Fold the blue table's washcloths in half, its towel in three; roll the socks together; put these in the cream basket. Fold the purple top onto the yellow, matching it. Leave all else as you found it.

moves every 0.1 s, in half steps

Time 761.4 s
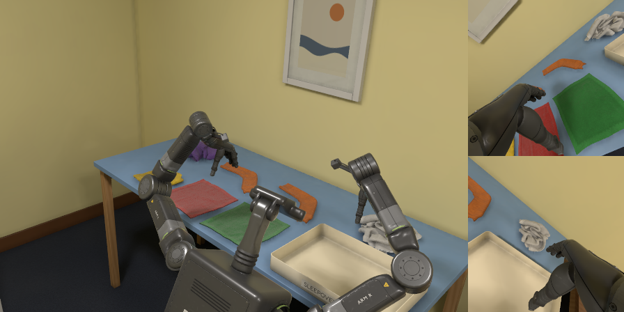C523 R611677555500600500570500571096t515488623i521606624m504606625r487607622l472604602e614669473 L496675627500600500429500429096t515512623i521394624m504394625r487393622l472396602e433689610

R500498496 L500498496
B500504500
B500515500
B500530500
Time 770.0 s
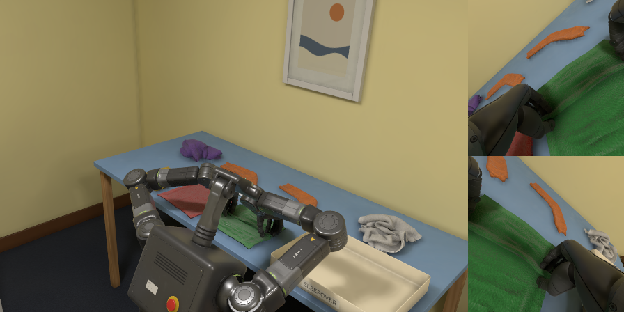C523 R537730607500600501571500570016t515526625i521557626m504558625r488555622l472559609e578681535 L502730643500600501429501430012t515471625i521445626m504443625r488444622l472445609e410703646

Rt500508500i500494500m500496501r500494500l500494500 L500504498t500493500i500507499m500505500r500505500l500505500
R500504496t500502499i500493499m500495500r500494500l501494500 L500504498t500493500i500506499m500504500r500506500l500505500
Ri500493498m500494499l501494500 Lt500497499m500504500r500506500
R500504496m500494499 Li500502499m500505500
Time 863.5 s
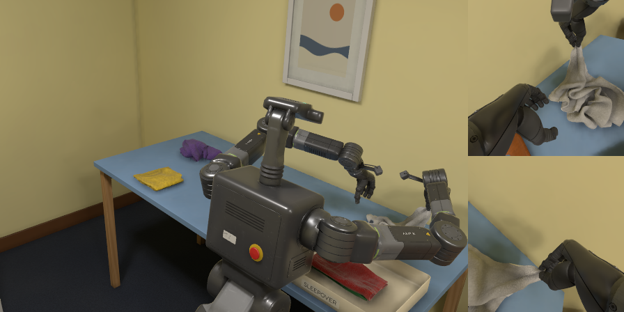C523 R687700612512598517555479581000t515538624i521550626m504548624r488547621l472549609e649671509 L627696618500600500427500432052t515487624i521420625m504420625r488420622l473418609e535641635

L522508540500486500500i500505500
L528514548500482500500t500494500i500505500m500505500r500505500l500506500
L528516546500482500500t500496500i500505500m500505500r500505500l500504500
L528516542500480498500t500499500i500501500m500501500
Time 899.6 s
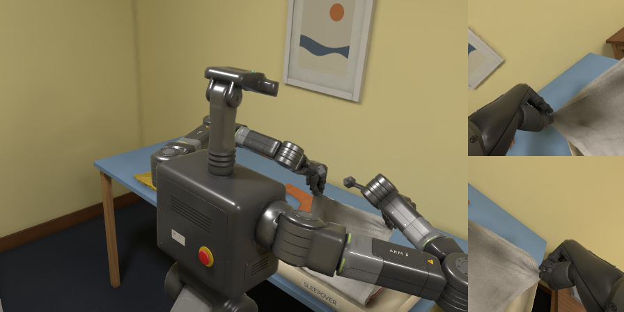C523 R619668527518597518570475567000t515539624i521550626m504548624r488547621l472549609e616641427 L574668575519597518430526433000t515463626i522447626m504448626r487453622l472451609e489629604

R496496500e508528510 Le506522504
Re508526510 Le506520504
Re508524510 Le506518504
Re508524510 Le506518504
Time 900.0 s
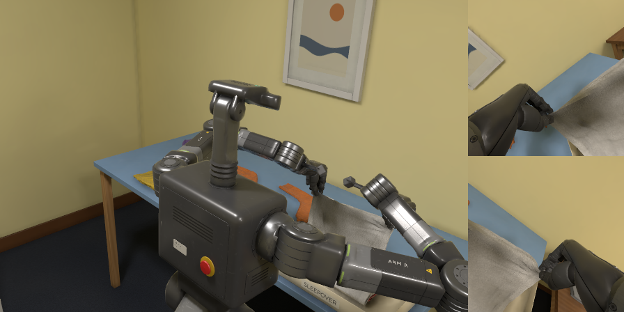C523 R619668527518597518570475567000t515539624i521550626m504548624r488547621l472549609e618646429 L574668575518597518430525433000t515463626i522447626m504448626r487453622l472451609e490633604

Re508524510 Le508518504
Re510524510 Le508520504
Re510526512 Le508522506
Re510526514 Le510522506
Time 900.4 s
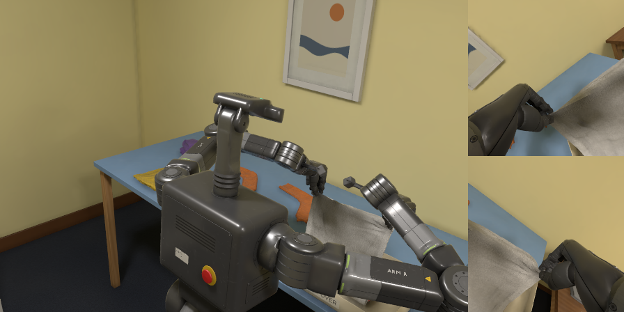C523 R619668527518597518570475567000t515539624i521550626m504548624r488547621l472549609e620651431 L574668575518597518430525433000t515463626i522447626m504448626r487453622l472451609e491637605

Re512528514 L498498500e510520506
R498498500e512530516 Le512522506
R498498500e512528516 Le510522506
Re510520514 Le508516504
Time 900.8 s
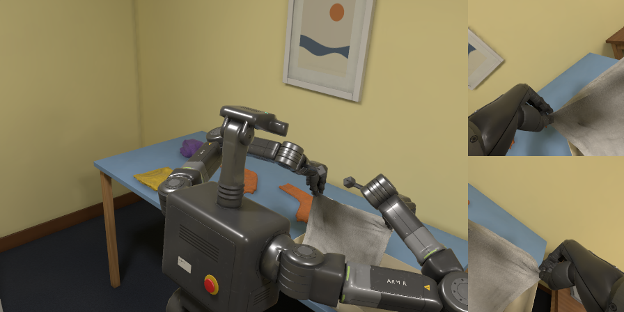C523 R619668527518597518570475567000t515539624i521550626m504548624r488547621l472549609e622657434 L574668575518597518430525433000t515463626i522447626m504448626r487453622l472451609e494641606

R496498500 L496498500
Re504508506 L496500500e502508502
hold
hold
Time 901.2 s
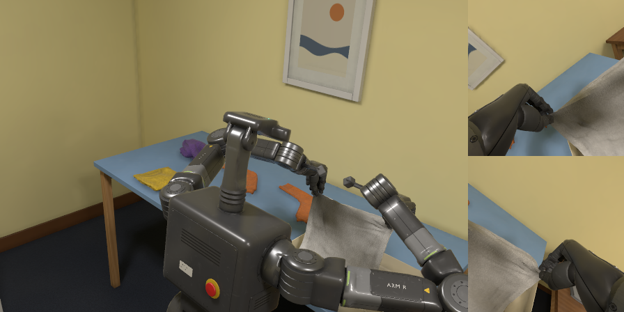C523 R619668527518597518570475567000t515539624i521550626m504548624r488547621l472549609e623659436 L574668575519597518430526433000t515463626i522447626m504448626r487453622l472451609e494643607

hold
hold
hold
R504506506 L504504508
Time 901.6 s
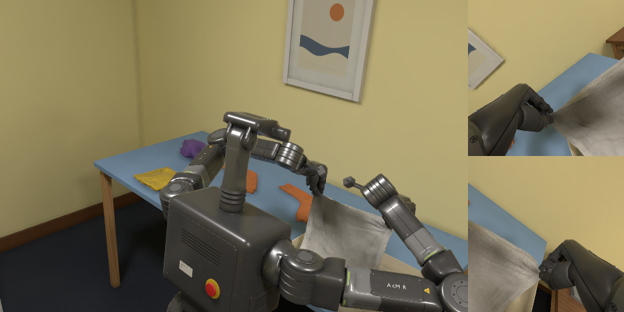C523 R619668527518597518570475567000t515539624i521550626m504548624r488547621l472549609e623659436 L574668575519597518430526433000t515463626i522447626m504448626r487453622l472451609e494643607

R512512512498500502500 L510510514498500502500
R516516516 L514514518
R516514516498500502500 L514514518498500502500
R514514516 L514516516498500502500
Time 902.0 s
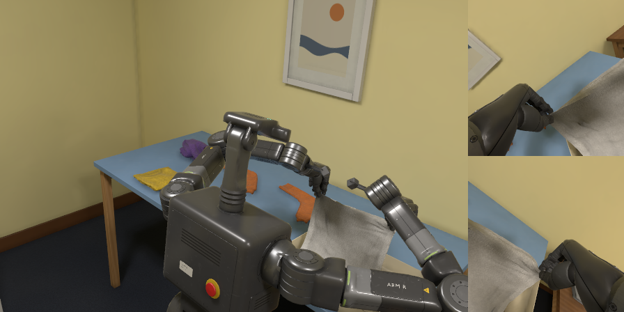C523 R623671530517597516570477567000t515539624i521550626m504548624r488547621l472549609e623660437 L577671578517597516430524433000t515463626i522447626m504448626r487453622l472451609e495645607

R514514516498500502500 L514516516498500502500
R514514516498500502500 L514516516498500502500
R514514514 L514514516498500502500
R514516514498500500500 L512514514
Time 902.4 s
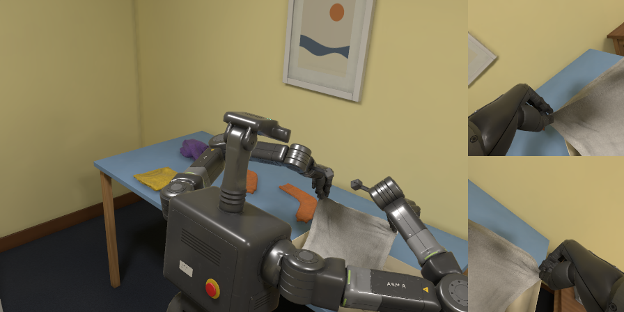C523 R626675533515598515570478568000t515539624i521550626m504548624r488547621l472549609e623661439 L581674581515598515430521432000t515463626i522447626m504448626r487453622l472451609e495647607

R514516516 L512516514
R516516518 L514516516
R516516518 L516516518
R516516516 L516516518
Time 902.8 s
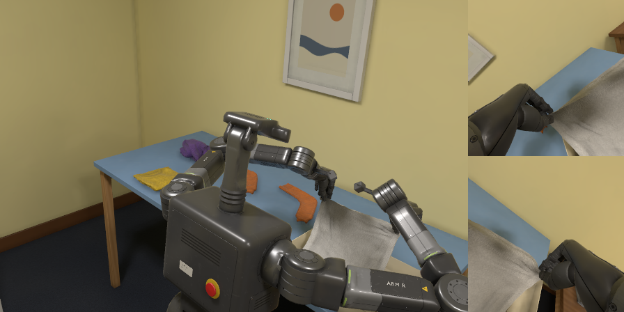C523 R630678537515598515570479568000t515539624i521550626m504548624r488547621l472549609e624663441 L584678585515598515430521432000t515463626i522447626m504448626r487453622l472451609e496650607

R514516514 L514518516
R510518510 L508518512
R504520508 L504518508
R500520502 L500522502
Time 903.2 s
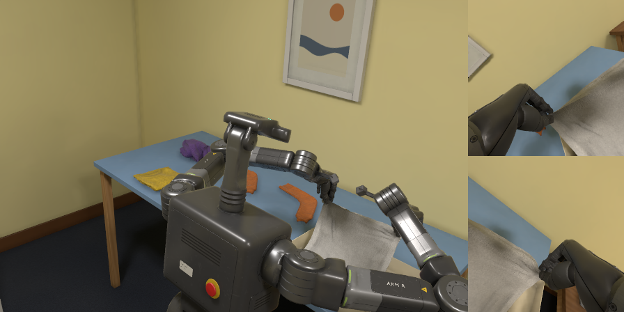C523 R632683539515598515570479568000t515539624i521550626m504548624r488547621l472549609e624665442 L586682587515598515429521432000t515463626i522447626m504448626r487453622l472451609e496652607

R496522500502500498500 L498524500502500498500e498510502
R496526498502500496500 L496526498e494510504
R494526496504500496500 L494526498502500496500e494512504
R494524496 L492524496502500496500
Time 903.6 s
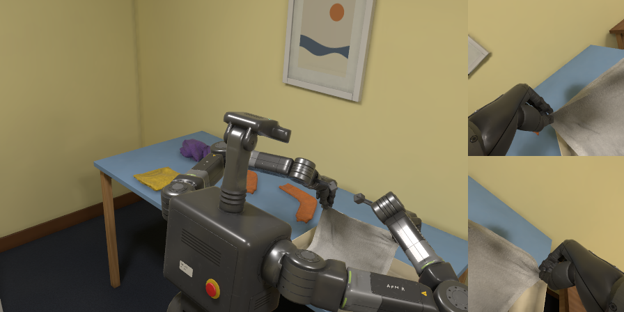C523 R631688539517597517570476567000t515539624i521550626m504548624r488547621l472549609e623667440 L586688586517597516430524433000t515463626i522447626m504448626r487453622l472451609e496654608

R492522494 L490524494
R490520492500500498500 L490520492502500498500
R486520490 L486520490
R484518486502500498500 L482518488
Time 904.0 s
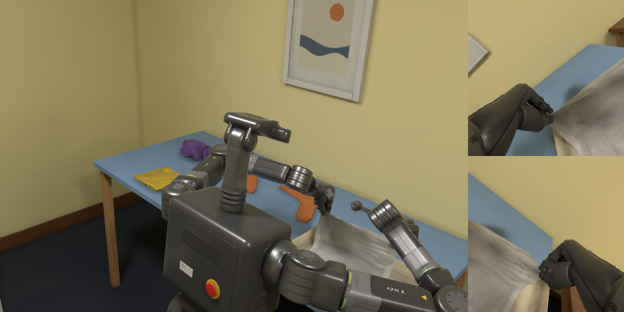C523 R630692537518597517570475567000t515539624i521550626m504548624r488547621l472549609e622670437 L584692585518597517430525433000t515463626i522447626m504448626r487453622l472451609e495657608

R480516484 L480518486
R478516480 L478516482
R480514482 L478514482502500500500
R486508488 L484508488
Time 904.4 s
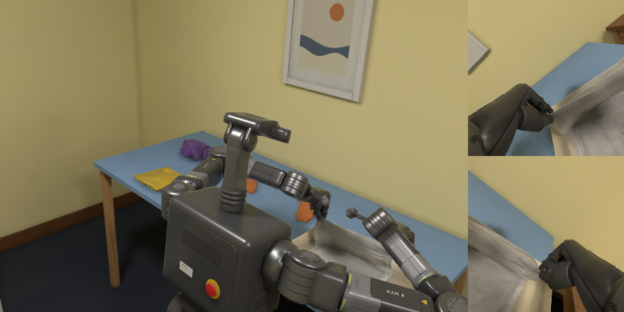C523 R626696534518597518570474567000t515539624i521550626m504548624r488547621l472549609e621671434 L580696581518597518430526433000t515463626i522447626m504448626r487453622l472451609e494659609

R492502494
hold
L498498500
hold
hold
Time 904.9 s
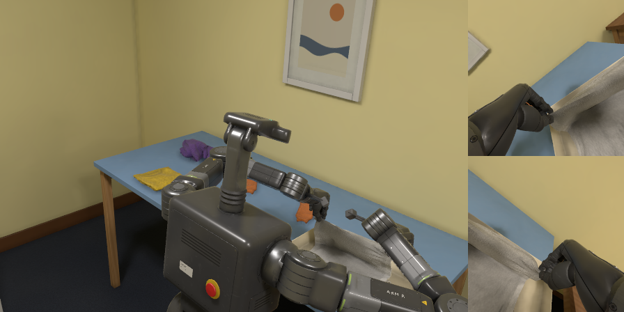C523 R626696533518597518570475567000t515539624i521550626m504548624r488547621l472549609e621671433 L580696581518597518430526433000t515463626i522447626m504448626r487453622l472451609e494660608

hold
hold
R490502494 L492504494
R484508488500502498500 L486510486
R480514484 L480514482
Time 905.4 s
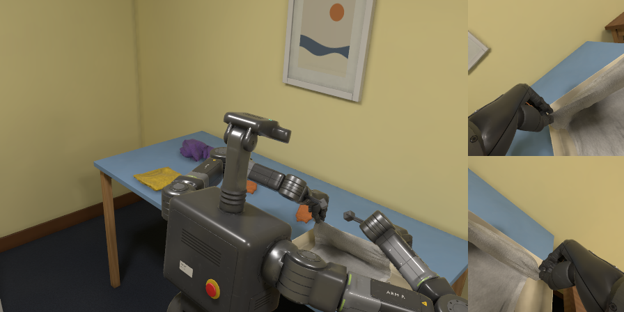C523 R624697532519597518570474567000t515539624i521550626m504548624r488547621l472549609e621671432 L579697579518597518430526433000t515463626i522447626m504448626r487453622l472451609e494660608

R480514486 L480514482
R480514486 L482516484498500498500
R480514486 L484516484e498506500
R480516486 L484516484
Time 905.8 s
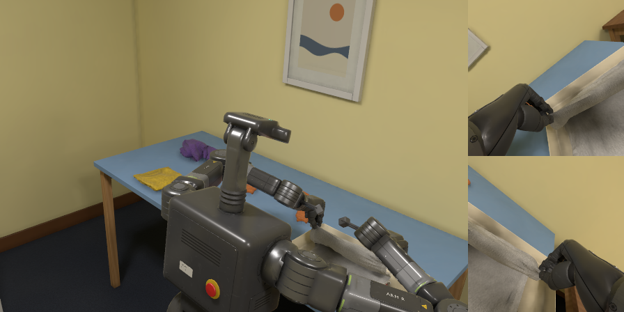C523 R621701529519597518570474566000t515539624i521550626m504548624r488547621l472549609e620672430 L576701576519597517430526433000t515463626i522447626m504448626r487453622l472451609e494663608

R480516486 L484514484
R482516486 L482518486
R484516486 L484516486
R484516486 L484518486
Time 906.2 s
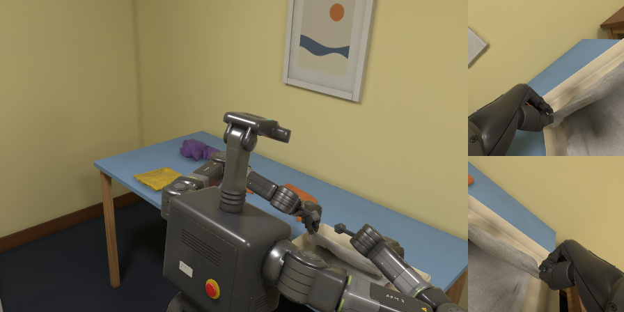C523 R618705526519597518570474566000t515539624i521550626m504548624r488547621l472549609e619673428 L573704573519597517430526433000t515463626i522447626m504448626r487453622l472451609e494664608

R484516486 L484518488
R484518486 L484518488
R484518488 L484518488
R484518488 L486518488
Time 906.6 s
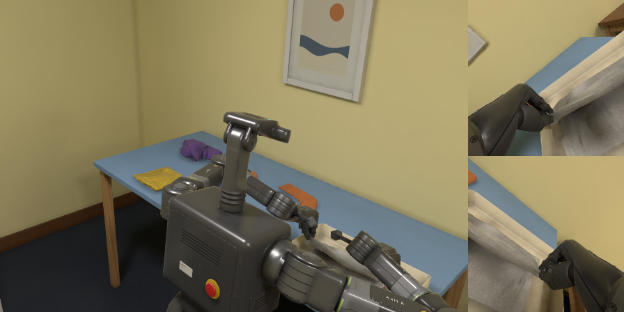C523 R615708524519597518570474566000t515539624i521550626m504548624r488547621l472549609e618674425 L570708571519597518430526433000t515463626i522447626m504448626r487453622l472451609e494667608

R484520488 L486520488
R484520488 L486520488
R484520488 L486520490
R486520490 L486520490e500508498
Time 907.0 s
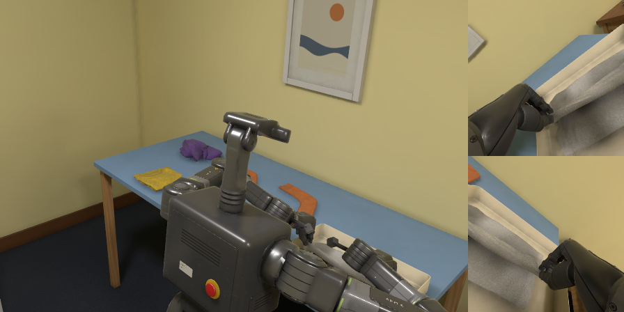C523 R612713521519597518570474566000t515539624i521550626m504548624r488547621l472549609e617675423 L568713568519597517430526433000t515463626i522447626m504448626r487453622l472451609e495670607

R488520490 L488520490e502506498
R490512494 L490514492
R494504496
hold
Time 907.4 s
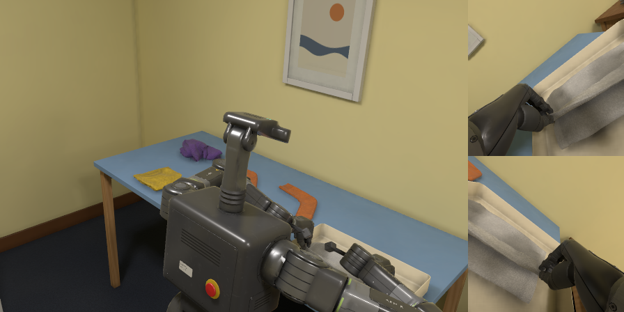C523 R611715520519597518570474567000t515539624i521550626m504548624r488547621l472549609e617676422 L567715567519597517430526433000t515463626i522447626m504448626r487453622l472451609e495671607

hold
hold
hold
hold
R500498500
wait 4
R504486506 L504488506
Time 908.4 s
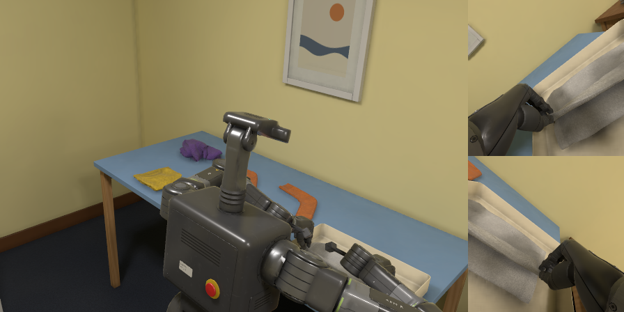C523 R611716520519597518570474567000t515539624i521550626m504548624r488547621l472549609e616676422 L567715567519597517430526433000t515463626i522447626m504448626r487453622l472451609e495671607

R510476512 L508478512
R514470514 L510470516
R514470514502500500500 L510472516
R514470514 L512472516
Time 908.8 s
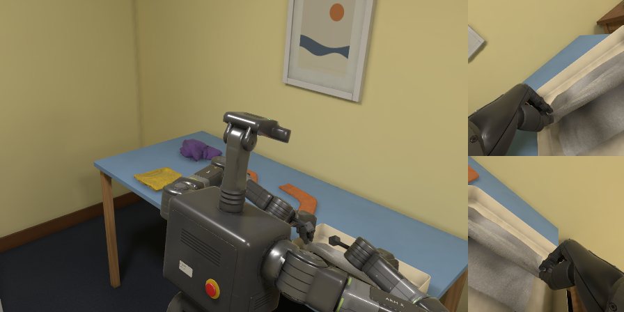C523 R614711522519597518570474566000t515539624i521550626m504548624r488547621l472549609e617675424 L569711570519597517430526433000t515463626i522447626m504448626r487453622l472451609e494669608

R514470516 L512472516502502500500
R514472516 L512470516
R514472516 L512472516
R514472514 L512472516
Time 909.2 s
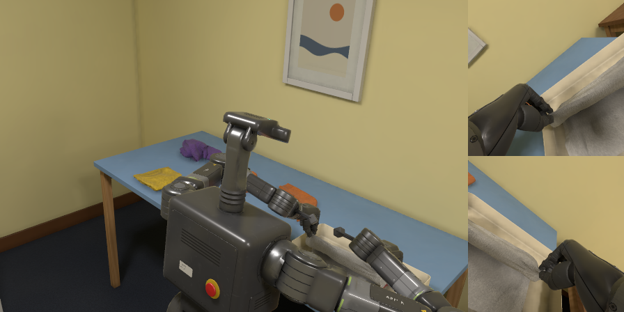C523 R617706526519597518570474566000t515539624i521550626m504548624r488547621l472549609e619673426 L572706573519597518430526434000t515463626i522447626m504448626r487453622l472451609e494666608

R516472514 L514472516
R514472516 L514472516e500478502
R514472516 L516472516
R516472516498500500500 L514474516498500500500
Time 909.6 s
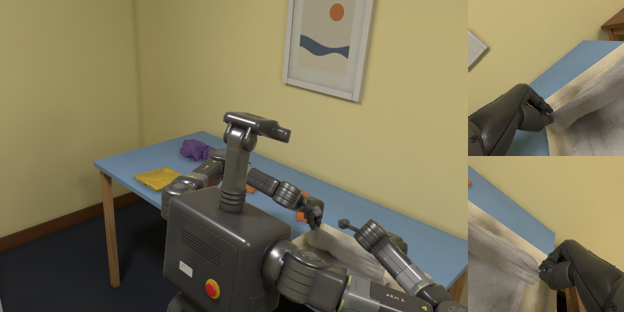C523 R621701529519597518570474566000t515539624i521550626m504548624r488547621l472549609e620672429 L576701576519597518430526434000t515463626i522447626m504448626r487453622l472451609e494662609

R516472516 L516474518
R514474518 L514474518
R514474516500500500500 L514472518500500500500
R516472516 L514472516500500502500
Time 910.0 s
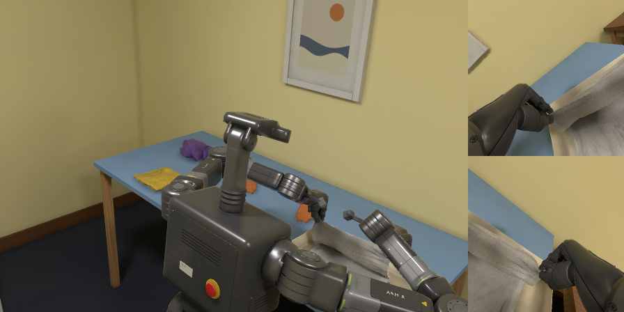C523 R624696532518597517570475567000t515539624i521550626m504548624r488547621l472549609e621671433 L579696580519597517430525434000t515463626i522447626m504448626r487453622l472451609e494659609

R514470514 L514472514
R514470514498500502500 L512472512
R512470514 L510472512498500500500
R510468514e506482516 L510472512
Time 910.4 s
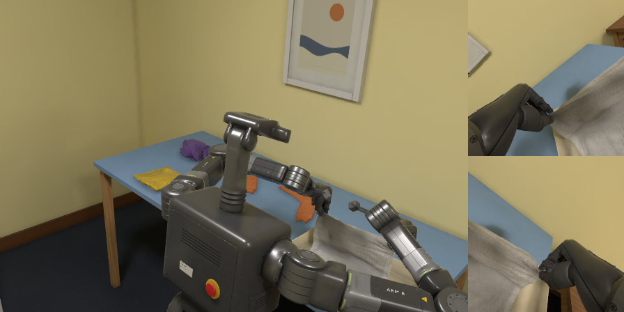C523 R628690535517597517570476567000t515539624i521550626m504548624r488547621l472549609e622669436 L582691583518597517429524433000t515463626i522447626m504448626r487453622l472451609e495657608

R510468512 L510472512498500502500
R512468512498500502500 L510470512
R512468512 L508472512498500502500
R512468514 L508472512e502480498
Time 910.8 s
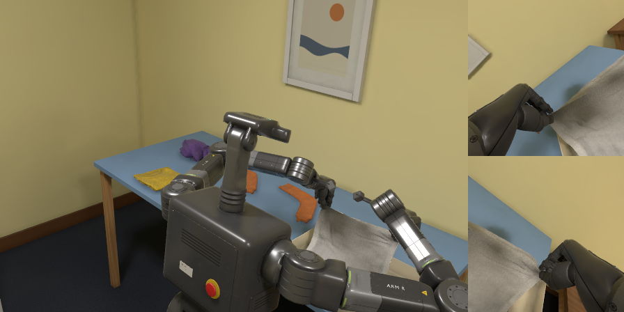C523 R630685538516597516571478567000t515539624i521550626m504548624r488547621l472549609e623666440 L585685585516597515429522433000t515463626i522447626m504448626r487453622l472451609e495654608

R512470514498500500500 L510474514
R514472516 L514472516
R516472518 L518474518498500500500
R518474518 L518476518
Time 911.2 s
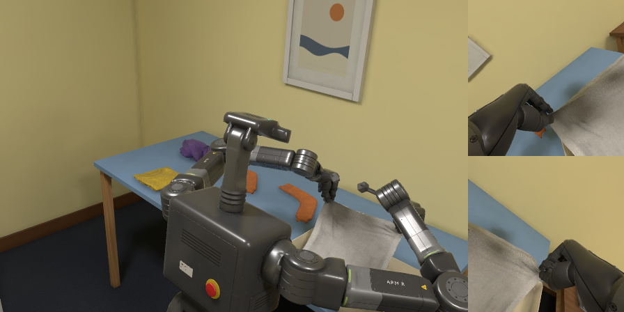C523 R634679541516598515571479567000t515539624i521550626m504548624r488547621l472549609e624664444 L588680588516598515429522433000t515463626i522447626m504448626r487453622l472451609e496651607

R516480516 L516482518
R506494508 L506494510
R498510500 L498506502
R490526494 L492520494
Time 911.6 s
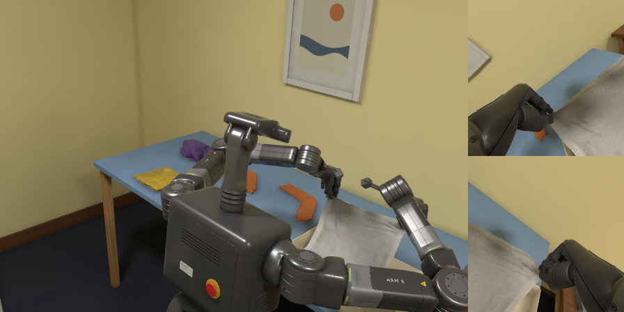C523 R636678543516598515571479567000t515539624i521550626m504548624r488547621l472549609e624664446 L590679590516598514429521433000t515463626i522447626m504448626r487453622l472451609e497651607

R486534490 L490526492
R484534486502500498500 L486530490502500498500
R484530486504500496500 L482528488504500496500
R482526486504500496500 L480526486504500496500
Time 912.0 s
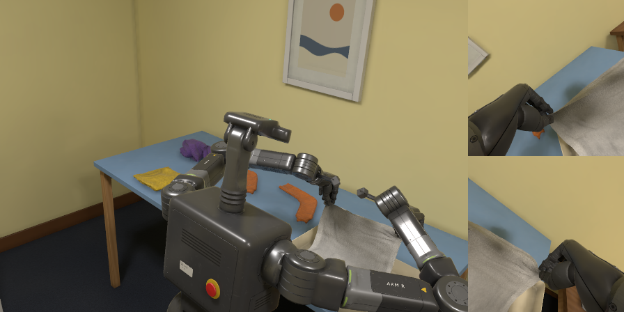C523 R634685541517597516570477567000t515539624i521550626m504548624r488547621l472549609e623667442 L588685588517597515429523433000t515463626i522447626m504448626r487453622l472451609e496654608

R480524484 L482524484504500498500
R480524484502500498500 L482524484e496508502
R482522484 L482524484502500498500e496508502
R482522484 L480522486e494510502
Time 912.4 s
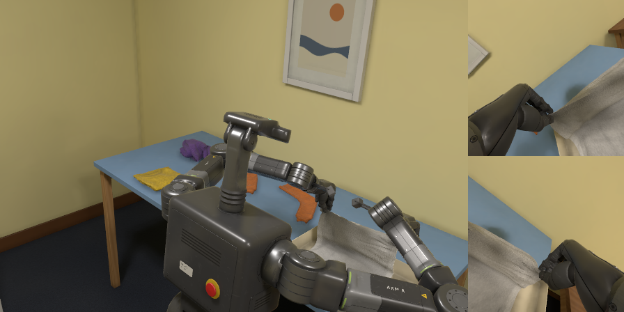C523 R630690538518597518570474567000t515539624i521550626m504548624r488547621l472549609e623669438 L585690585519597518430526434000t515463626i522447626m504448626r487453622l472451609e495656608

R482520484500500498500 L480522486e496512502
R488512490 L486512490
R492506496
hold
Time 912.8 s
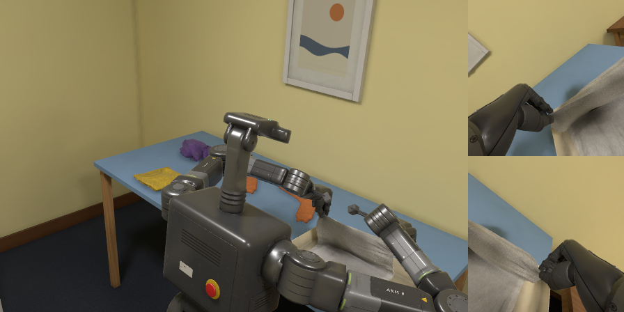C523 R628694536519597518570474567000t515539624i521550626m504548624r488547621l472549609e622670435 L583693583519597518430526434000t515463626i522447626m504448626r487453622l472451609e494658608

hold
R492504494 L492506494
R484512490 L486514488502500498500
R480518486 L482520484
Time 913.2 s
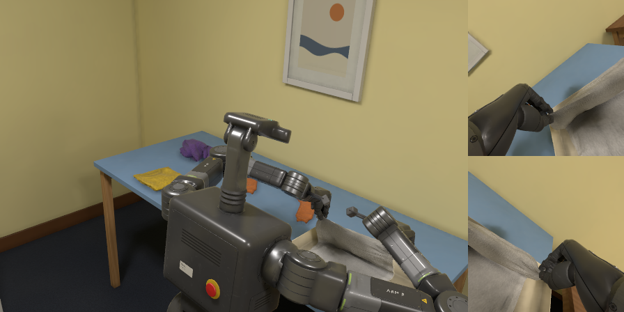C523 R626695534519597518570474567000t515539624i521550626m504548624r488547621l472549609e622670434 L582695582520596518430527434000t515463626i522447626m504448626r487453622l472451609e494659609

R482518486 L482518484
R482518486 L484520484
R482518488 L484520486500498498500
R482520488 L484520486502500498500
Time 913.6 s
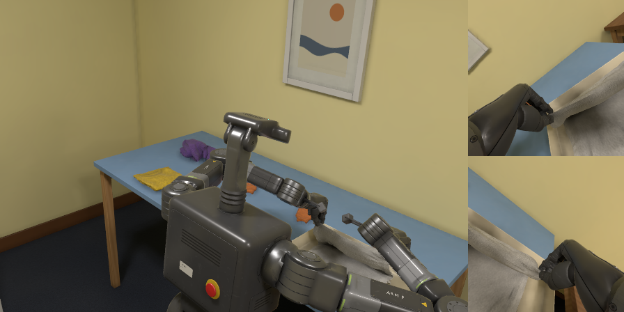C523 R623700532519597518570474567000t515539624i521550626m504548624r488547621l472549609e621672432 L579700579520596519431528434000t515462626i522447626m504448626r487453622l472451609e494662608

R482520486 L484518486502500498500
R482518486 L484520486
R482518486 L484520486500500498500
R484520488 L484520486
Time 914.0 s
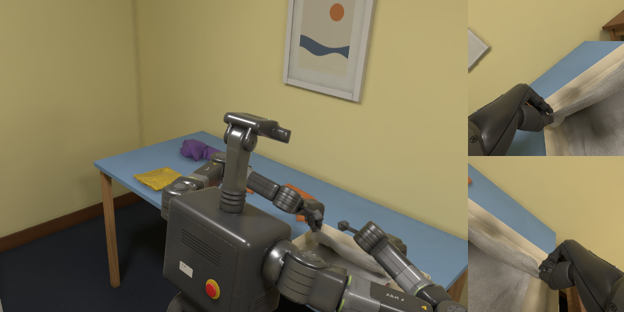C523 R620704529519597518570474567000t515539624i521550626m504548624r488547621l472549609e620673429 L576704576521596520431529434000t515462626i522447626m504448626r487453622l472451609e494665608

R484520488502500500500 L484520488e500508498
R484520486 L484520488502498500500e504504498
R484520486 L484520486
R484520486 L484522486
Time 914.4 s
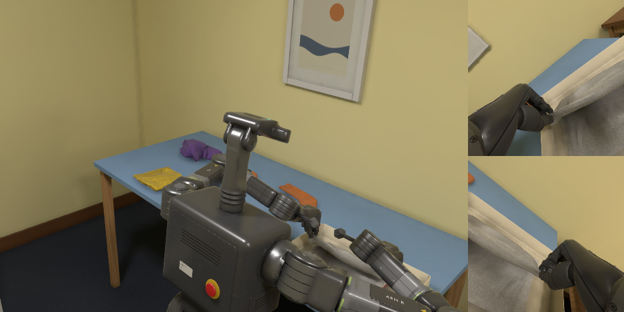C523 R618709526519596519570473566000t515539624i521550626m504548624r488547621l472549609e619674427 L573709573521595521431530434000t515462626i522447626m504448626r487453622l472451609e495667608

R484520488 L486520488500500498500
R484520488 L486520490
R484520488500500498500 L484522488
R484522488 L486522488
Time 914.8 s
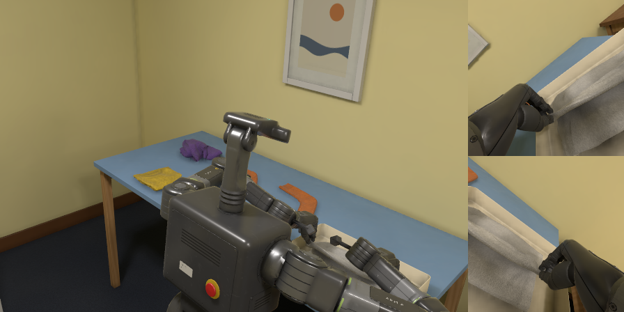C523 R615713524520596519570473566000t515539624i521550626m504548624r488547621l472549609e618676424 L571713571522595521432530434000t515462626i522447626m504448626r487453622l472451609e495670607

R484520488 L486520488
R490512492 L490512494502500500500
L494504498
hold
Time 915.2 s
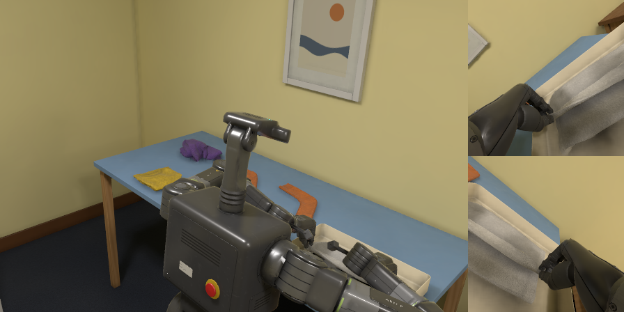C523 R614715523520596519570473566000t515539624i521550626m504548624r488547621l472549609e617677423 L570716570522595522432531434000t515462626i522447626m504448626r487453622l472451609e495672607

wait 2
Rt504528487i498483492m500495497r500502500l500501500 Lt503467484i497520491m501508495r500499500l500499500
Rt502514494i499498498m500505499r499508501l500507501 L498496500498500500500t502482492i499506497m500498498r500493500l497491501
Rt501493500i500512501m500513501r499518501l499520501 Lt500505498i499489500m500489500r499482501l498483501
R498496500t501482501i500520500m500518501r500520501l500522500 L498496502t499517499i499483500m500486500r499474502l500477500
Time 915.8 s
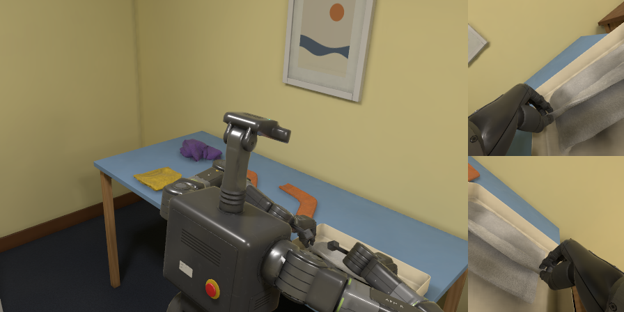C523 R614715523520596519570473566000t514540623i521555626m504553624r487555622l472556610e617677423 L570716570522595521431530434002t515462624i522444626m504444625r487446622l470443610e495672607

R498496500500500502500t501478501i500519499m500521501r501518499 L498496502498502502500t500520500i499483500m500486500r500481500
R498496500498500502500t500485501i500513499m500514501l501507499 Lt500515501i499487499m500488500
R498496500t500495500i500504499m500507500l501505499 Lt500505500i500495499m500493500l501496499
Rm500501500r500502500l500503500 Li500499499
